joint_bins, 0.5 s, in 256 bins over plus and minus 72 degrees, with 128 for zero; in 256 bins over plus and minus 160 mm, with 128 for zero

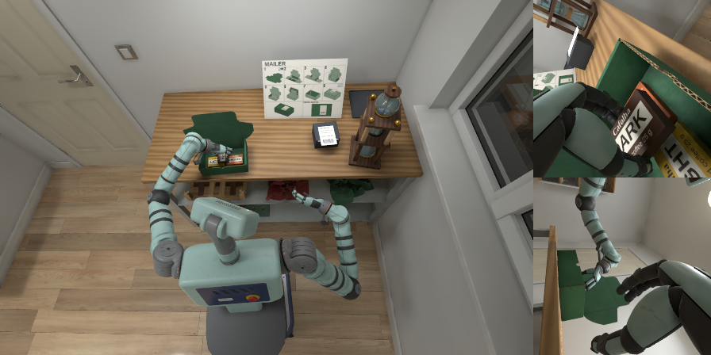R joints -14 36 28 132 -67 58 56, 386 -277 908, 82 44 -37, -9 73 67, 54, tips 13 6 105, 18 72 105, 3 73 105. L joints 79 40 -35 81 109 -91 -21, 631 72 916, 29 0 -96, -1 100 0, 51, tips 13 -7 105, 18 -70 105, 3 -71 105. Torso joints 146. Base. Camera -102 -179 2001, 47 4 -88, -7 -99 -8

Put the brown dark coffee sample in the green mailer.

128 128 128 128 128 128 128 172 128 128 128 128 128 128 128 128 128 123 126 128 129 123 132 124 114 128 128 128 128 128 128 128 128 128 128 128 128 128
